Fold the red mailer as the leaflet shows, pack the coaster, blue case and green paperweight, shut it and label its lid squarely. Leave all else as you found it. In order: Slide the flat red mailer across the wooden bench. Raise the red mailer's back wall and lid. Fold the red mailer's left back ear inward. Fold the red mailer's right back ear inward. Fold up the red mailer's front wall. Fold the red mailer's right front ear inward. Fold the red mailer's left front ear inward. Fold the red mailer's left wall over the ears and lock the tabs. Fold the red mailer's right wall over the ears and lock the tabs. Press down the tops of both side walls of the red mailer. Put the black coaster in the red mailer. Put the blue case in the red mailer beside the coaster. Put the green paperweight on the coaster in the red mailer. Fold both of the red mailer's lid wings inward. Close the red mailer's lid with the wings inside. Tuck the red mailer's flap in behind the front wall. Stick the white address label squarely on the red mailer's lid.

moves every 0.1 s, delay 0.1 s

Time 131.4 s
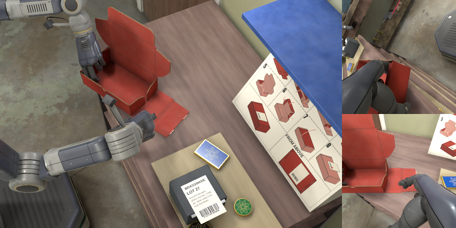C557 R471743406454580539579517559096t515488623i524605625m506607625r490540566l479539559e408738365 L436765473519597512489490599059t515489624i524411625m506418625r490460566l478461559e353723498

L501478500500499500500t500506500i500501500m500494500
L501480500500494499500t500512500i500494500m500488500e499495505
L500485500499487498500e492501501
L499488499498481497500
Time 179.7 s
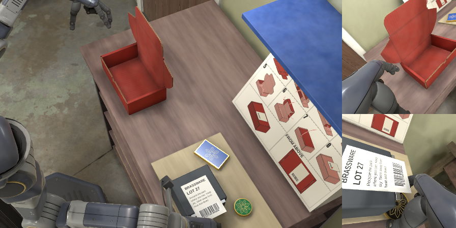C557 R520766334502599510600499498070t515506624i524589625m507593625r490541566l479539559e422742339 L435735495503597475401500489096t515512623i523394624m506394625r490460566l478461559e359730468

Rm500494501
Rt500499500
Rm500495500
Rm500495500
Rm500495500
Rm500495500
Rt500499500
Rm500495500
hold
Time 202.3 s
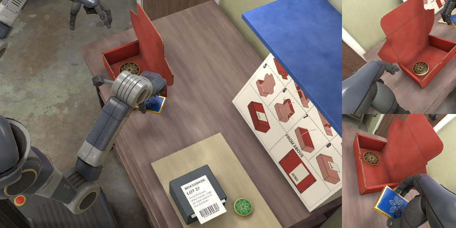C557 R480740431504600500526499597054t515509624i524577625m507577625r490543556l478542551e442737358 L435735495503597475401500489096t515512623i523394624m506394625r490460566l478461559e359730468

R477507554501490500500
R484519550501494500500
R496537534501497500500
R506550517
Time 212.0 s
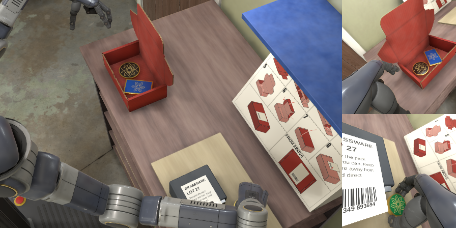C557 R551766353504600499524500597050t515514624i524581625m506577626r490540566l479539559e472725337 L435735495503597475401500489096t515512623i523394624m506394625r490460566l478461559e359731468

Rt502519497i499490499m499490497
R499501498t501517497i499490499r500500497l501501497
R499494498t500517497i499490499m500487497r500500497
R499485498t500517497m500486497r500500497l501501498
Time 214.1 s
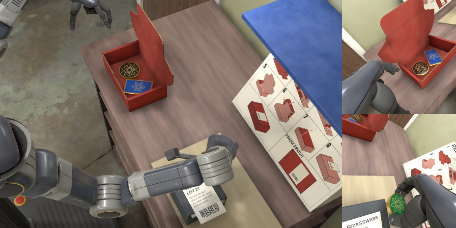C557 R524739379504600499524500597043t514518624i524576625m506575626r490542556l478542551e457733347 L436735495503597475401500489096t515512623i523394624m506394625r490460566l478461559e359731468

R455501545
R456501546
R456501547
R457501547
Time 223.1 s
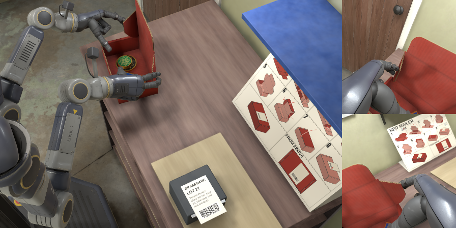C557 R476735445517557580598500479096t515488623i524603625m506606625r490540566l479539559e425742342 L458735482574557466458500409096t515512623i524393624m506394625r490460566l478461559e378740412

R493503505500493499500t500512501i500501500m500487500 L500503492500507500500t500483501i500506502m500513500
R494501507m500487500 L502501490i500503501m500512500
R496500505t500513500m500488500 L502500492t500489500m500512500
R498500501t500512500m500488500 L501500497t500487500i500501500m500512500
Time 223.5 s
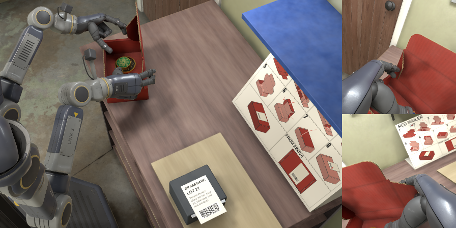C557 R474736448513557581599500484081t515501624i524603625m506592625r490540566l479539559e425742341 L458736479572557461453500412078t515495624i524395625m506408625r490460566l478461559e378740412

R505500493t500513500m500488500 L498499509t500487500m500512500
R513500484500498500500t500513500m500488500 L495500520500502500500t500493500m500512500
R515502477502489499500t500502500i500499500m500501500 L491501525500511497500t500496500m500505500
R513503474504480497500t500505500i500496501m500502500r500501498l500500498 L488501525501520494500t500498500m500505500
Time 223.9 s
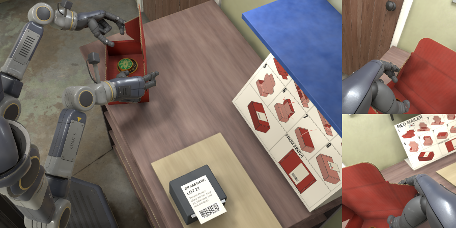C557 R477736442507556582600499492061t515515624i524602626m506580625r490539566l479539559e423742335 L456736486570556456446501416059t515484624i524397625m506422625r490460566l478461559e375742423

R512501475504479496500t500510499i500494502m500499499r500500497l500500497 L488500524501520494500t500493499i500507501m500502499r500500499
R513500479504482496500t501514498i499494501m500494499r500500497 L491500521500518494500t501482497i499514503m500508498r500500497l501500498
R513500482505484496500t501514497i499495501m500491498r500500497l501501497 L494500518500517494500t500501500i500508500m500501500r500500501l501500500
R516500487505484496500t501511498i499492500m500489499r500500497 L499499518501517495500i500509499r500500501
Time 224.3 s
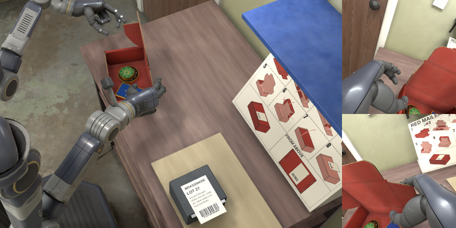C557 R482737433486552584598494521044t516528623i523594627m507580625r491539561l479539556e417741328 L452737495559551437424507435039t516472623i523408627m506428624r490460565l479461558e369741446

R519498491505482496500t500507498i500492499m500490498r500500497l500501498 L504497518501517495500e492484551
R520496496505480496500t500506499i500493498m500493499r499501497l500500498 L510497517501519494500i500510500
R521495502505478495500i500495498m500495499l500500498 L515497516501521493500i500512500
R523495507506476494500t499483503i501504499m500506502r499501507l500499506 L520496515501523493500t500490499i500504500m500504499r500500499
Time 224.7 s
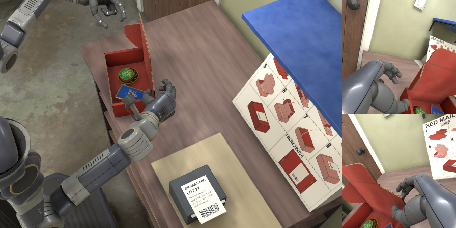C557 R490736432464547580587486547025t516536621i523584626m506568623r490540558l479540553e423742340 L455736502542547423410516460044t515482624i523419626m506425625r490460566l479461559e369732469

R522495510506475494500i501497499r500500508e542491548 L522496511500523493500t500500501i500501499m500499500r500500501
R518495512506477495500i501496500 L522497506500522494500i500503500r500500501
R511497513505479496500t499501500i500501500m500499500 L519498500501520494500t500505500m500498501
R506499513504481496500t500511499i499500500m500495499r500501499l500500499 L516499495501518494500
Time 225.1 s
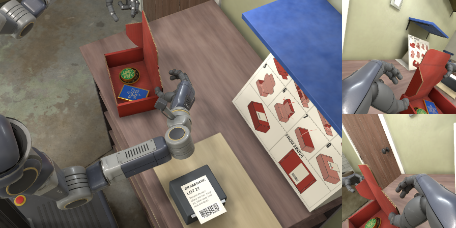C557 R498734437441544568564475572044t515519624i524582625m506575625r490540566l479539560e442737358 L464734506518544412404525493042t515481625i523423625m506425625r490460567l479461559e386715488

R502499515503484496500t501514498i499497500m500494499r500500497l501500497 L514499490501515495500
R497499518502489497500t501514498i500495500m500494499r500500497 L513499485501511497500
R495499515501494498500t499490501i501493500m500505501r500500502l500500501 L509500486500506499500
R497500507t499486502r500500502 L503500492500502499500
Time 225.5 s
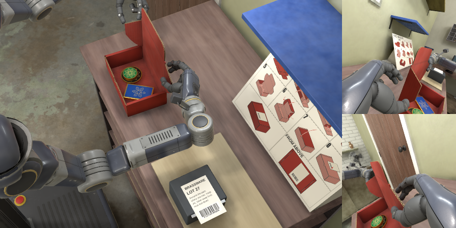C557 R497734444431544558549469582028t516531623i524578625m506570624r490540564l479539557e451732364 L469734501505544410405531510042t515482624i523424625m506425625r490460567l479461559e399707491

Rt499485502i500497500r500500502
R499499499500500500500t500495500r500500501 L499499498
Rt500499500
hold
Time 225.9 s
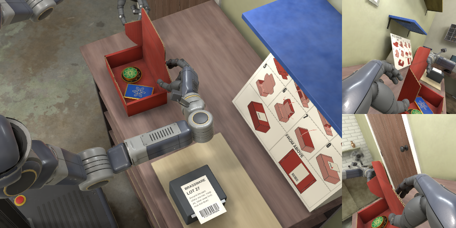C557 R497734444431545557548469582042t515518624i524575625m506575625r490540566l478539559e451731364 L470734500505544410406531510042t515482624i523424625m506425625r490460567l479461559e399707491

hold
R500499498 L499498497
hold
L499498498
hold
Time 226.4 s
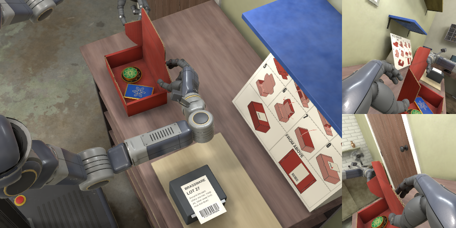C557 R497734444431545557548469582042t515518624i524575625m506575625r490540566l478539559e451731364 L470734500505544410406531510042t515482624i523424625m506425625r490460567l479461559e398708490

hold
R502502485500507500500
R504504471500514500500
R505505465501516500500
R503504468501515500500
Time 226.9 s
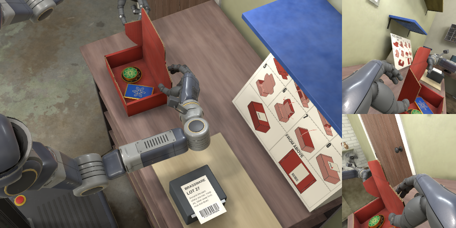C557 R499735437440545566559469575042t515518624i524575625m506575625r490540566l478539559e443737358 L470734500505544410406531510042t515482624i523424625m506425625r490460567l479461559e398708490

R492503478500511500500
R481501488500506500500
R477501493500501500500
R477501496500496500500
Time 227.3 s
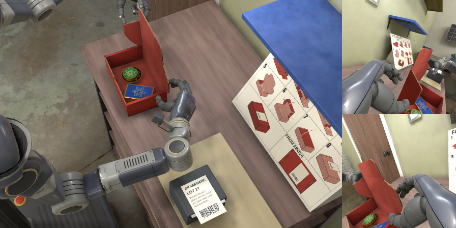C557 R495737429450545574569469565042t515518624i524576625m506575625r490540566l478539559e432741349 L469734500505544410406531510042t515482624i523424625m506425625r490460567l479461559e398708490

R481501501500492500500
R485501506500490500500
R489500509500488500500
R491500511500487500500
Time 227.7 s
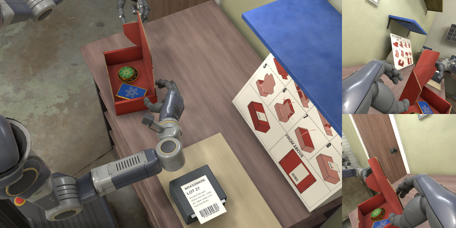C557 R487737430441545567561469573042t515518624i524576625m506575625r490540566l478539559e433740350 L470734500505544410406531510042t515482624i523424625m506425625r490460567l479461559e399708490

R492500512500492500500
R492500512500497500500
R494499508
R499499502
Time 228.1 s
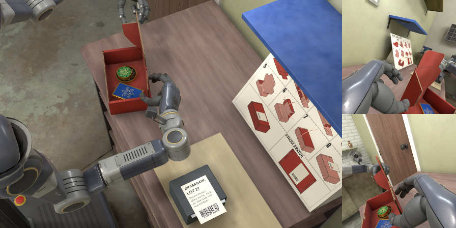C557 R484738435435545561553469579042t515518624i524576625m506575625r490540566l478539559e435740353 L470734500505544410406531510042t515482624i523424625m506425625r490460567l479461559e398708490

R509499490i500499500
R518498480
R525495485
R528493497
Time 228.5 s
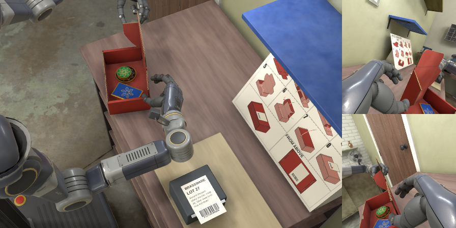C557 R489737431435545561553469579042t515518624i524575625m506575625r490540566l478539559e440738355 L469734500505544410406531510042t515482624i523424625m506425625r490460567l479461559e398708490

R524492512i500501500
R517493521
R508496516
hold
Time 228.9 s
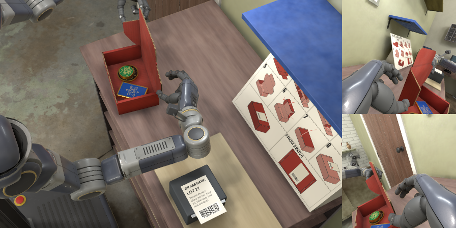C557 R498734437434545561553469579043t515518624i524576625m506575625r490540566l478539559e448734361 L470734500505544410406531510042t515482624i523424625m506425625r490460567l479461559e398708490

R499499499
hold
R499500498500502500500t500497500i500503500m500504500 L499499498
R495501496499511502500t500488500i500512500m500512500 L498500497
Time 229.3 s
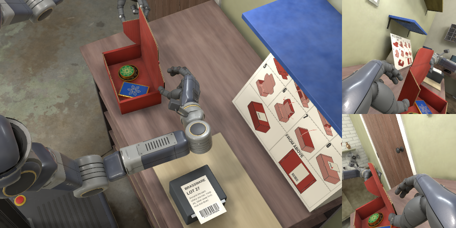C557 R498734437435545561553469579043t515518624i524576625m506576625r490540566l478539559e447734360 L469734500505544411406531510042t515482624i523424625m506425625r490460567l479461559e398708490

R490501494497522505500t500480500i500519500m500519500 L496500496500501500500
R487500493496528506500t500476499i500524499m500524500 L495500496
R488499494496529506500t500481499i500518499m500519500 L495501495501502500500
R490499495496528506500 L497501494
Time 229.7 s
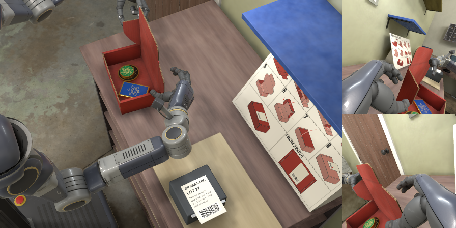C557 R495735436455545577578478558091t515494624i524601625m507600626r490540566l478539559e429741347 L468735499504544410406531512042t515482624i523424625m506425625r490460567l479461559e397709490

R492500496496528506500 L500500494500501500500
R493499498497525505500 L500500495
R494498499498521504500t500499500 L501499495500501500500
R494499499498520504500 L501499496
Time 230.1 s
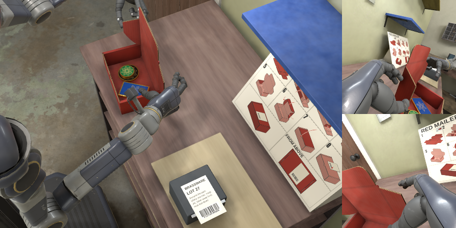C557 R493735435484547587596487524096t515488623i524604625m507606625r490540566l478539559e420742335 L468735498502545411406531513042t515482624i523425625m506425625r490460567l479461559e397710489

R495500499497520504500 L500499496
R496499499497520504500
R496499499497521504500
R495499500497524505500 Li501500500
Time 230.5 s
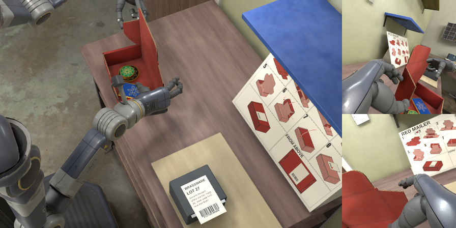C557 R491735436507551586600494495096t515488623i524604625m507606625r490540566l478539559e421742333 L468735497502545410406531514042t515482624i523425625m506425625r490460567l479461559e397710489

R495499500497526505500
R494497500497524504500
R493497501497520504500
R493499506498511502500
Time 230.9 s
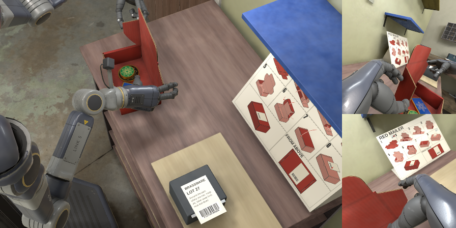C557 R489734436533556576592499461096t515488623i524604625m507606625r490540566l478539559e424742343 L468735497502545410406531514042t515482624i524425625m506425625r490460567l479461559e397710489

R493500510
R491500506
R487500502 Li500499500
R482500501500498500500i501501500
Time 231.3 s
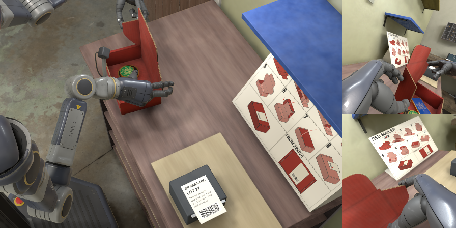C557 R486734439537557573589500455096t515488623i523605624m507606625r490540566l478539559e424742346 L468735497502544410406531514041t515482624i524426625m506425625r490460567l479461559e397710489

R479500502500497500500 L500499498
R477500503500496500500 Li500497500
R478499504500495501500 Li500497500
R481499505500494501500
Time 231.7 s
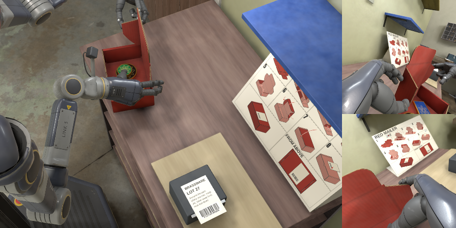C557 R477734440534557575591500458096t515488623i524607624m507606625r490540566l478539559e424742344 L468735497502544410406531514042t515482624i524425625m506425625r490460567l479461559e397710489

R483501506500493500500
R489503503500491500500i500499500
R493504501500490500500t500505501i499496501m500495500 Li500501500
R495503504t500512501m500488500
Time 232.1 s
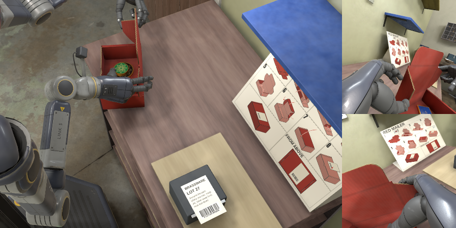C557 R471735442525558578595500470096t515488623i524606624m507606625r490540566l478539559e424742341 L468735497502545410406531514043t515482624i524423625m506425625r490460567l479461559e397710489

R495501507500498500500t500512501m500501500
R496500507t500513500m500505500
R500500501t500512500
R506500490501500500500t500513500 Lt500499501
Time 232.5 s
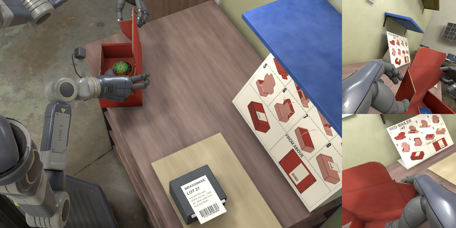C557 R469736445522558579596500473085t515504624i523603625m507605625r490540566l478539559e424742342 L468735497502545410406531514042t515482624i524424625m506425625r490460567l479461559e397710489

R512500480501498499500t500502500i500497501m500499500
R513501473502488497500t500507500i500492501m500494500r500500499
R511502471504480496500t500509499i500490501m500491500r500500497l501500498
R509501472505478495500t501511499i500492500m500492500 Lt500500499
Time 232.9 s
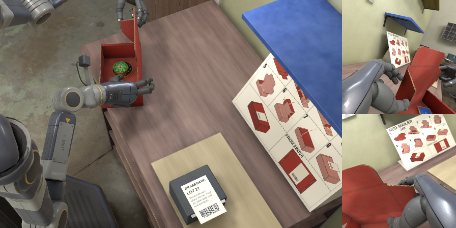C557 R473736437513556582599498485071t515513624i523597626m507601625r490540565l479539559e421741326 L468735497502545410406531514042t515482625i524424625m506425625r490460567l479461559e397710489

R510500475505479495500t500503500i500500499m500498500r500500501l500500501e491492462
R512499482504481496500i500494499m500492500e499494476 L500499500
R514498489503483496500i500490500m500488500 L501499501
R516498492503485496500i500488500m500488500 L501499502
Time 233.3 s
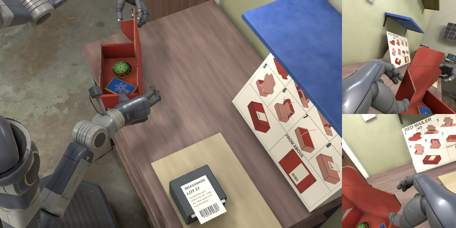C557 R478736428491550586598491515057t515519624i523589625m507592625r490540566l479539559e419739315 L468735497502545410406531514042t515482624i524424625m506425625r490460567l479461559e398709489

R516498495503485496500i500489500m500488500 L501499502
R518497498504484496500t500501500i500499500m500499500 L502499501
R519497501504483496500t501510499i500498500m500497499r500501498l500500498 L503498500
R517497503504483496500t500498500m500498500r500500501l501500500 L503498500
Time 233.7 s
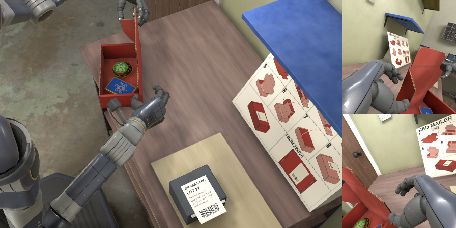C557 R485736426474548584591485538046t515519624i523579626m507582625r490540566l478539560e420741326 L469735498502544410406531514042t515482624i524424625m506425625r490460567l479461559e400707490

R513497505504484496500t500503499i500494499m500494499r500500499l501500500 L502498499
R512497506503485496500t499495500i500497500m500497500r500500501l500500501e506490587 L502499497t500499501
R512497508503483496500t500502500m500499500e522483575 L502498495
R511498513504479495500t500497501m500498501e537479558 L503497494
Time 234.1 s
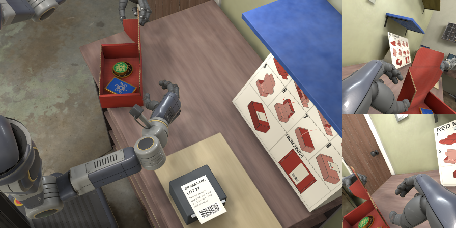C557 R491735429456545578579478557040t515521624i523575625m506577625r490540565l479539559e422738362 L471735498502545411406531514043t515482625i524424625m506425625r490460567l479461559e400707490

R508498517504479494500e541480540 L503497494
R503498519503485495500
R498499517501492497500 Lt500499499
R497499508500497499500t500499500
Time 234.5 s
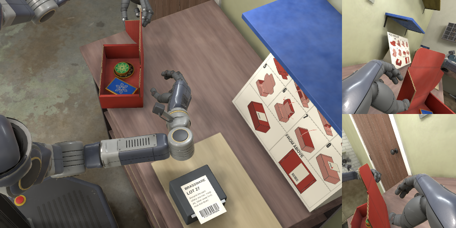C557 R493734437440544566559469574041t515519625i523575625m506575626r490540566l478539560e435732374 L472734497502545411406531514042t515482625i524424625m506425625r490460567l479461559e400708489

R498499501500499500500
L499499498
R500500499
R502500498499501501500 L492499503t500496500i500504500m500505500
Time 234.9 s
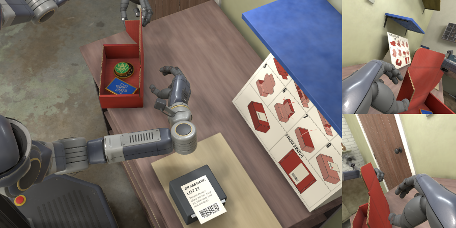C557 R493734438439545565558469576042t515518625i523575625m506575626r490540566l478539560e435732374 L472734497502545410406531514042t515481624i524424625m506425625r490460567l479461559e400708489

R506501496498502502500 L472500514
R509501495497502503500 L457500518501500500500t500496500i500504500m500505500
R509501496496502503500 L458501505503500501500i500501500m500501499r500500499e465514500
R508501497496501503500 L465503490504500502500t501490498i499505499m500505498r500500498l500500499
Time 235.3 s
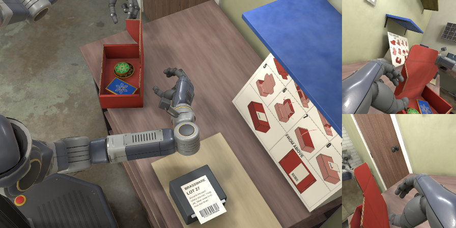C557 R496735437439545565561475575042t515518625i523575625m506575626r490540566l478539560e438731375 L457735502502547412406530514032t515477624i524429625m506430625r490460566l479461559e390711491

R507501496497501503500 L470503482506499502500t500499500i499500500m500501500r500500499l500500501
R507500496498502502500 L477501476510498503500t500493498i500504499m500504499r500500499l500500499
R507501496498502502500 L483500472514497504500t500503501i501498501m500499501r500500501l500500501
R507501496497501502500 L486500470516497505500t500503501i501500501m500498501
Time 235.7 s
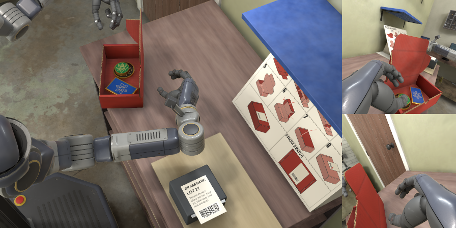C557 R499735436438545564564480575042t515518625i523575625m506575626r490540566l478539560e440730375 L446737493502559419404523515024t515471623i524431625m506434624r490460565l479461559e374724481

R507501496497501502500 L489500464519496506500
R509501496496502503500 L493499458522496506500e481520468
R510501496496502503500 L496499453524495507500e486518468
R511501496496502503500 L499499449526495508500e494517466
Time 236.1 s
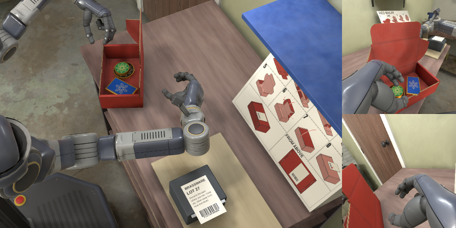C557 R503736435438546563566487574042t515518625i523575625m506575626r490540566l478539560e444728376 L443738477500582443401509513029t515475624i524431626m506431625r490460566l479461560e366733466

R512502495496503504500 L502501448528495508500e501515466
R512502495496503504500 L503506450528495508500e504513466
R509502496496502503500 L502510459525495507500e506512467
L502513474520495506500e506509470
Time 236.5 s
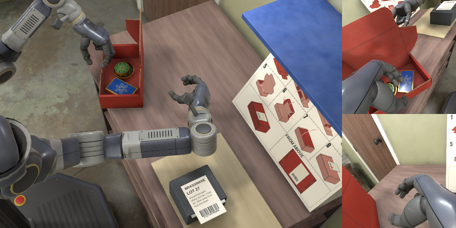C557 R508737433437547562569496572042t515518625i523575625m506575626r490540566l478539560e448726377 L444742457492597479400493505029t515475624i524431626m506431625r490460566l479461560e367739450

R500499499 L502516485516496505500e505507468
L502518488515497504500e510508451
L502518491512498503500
L500518495
